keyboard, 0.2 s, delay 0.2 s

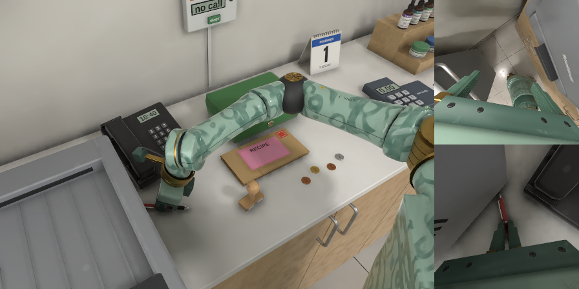R -126 650 425, -34 94 2, 7 0 100, 9. L -178 490 -95, 0 100 0, 24 0 97, 110. Camera 1546, 0 72 69, 100 -1 0

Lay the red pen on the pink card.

R> d5 r6 x9
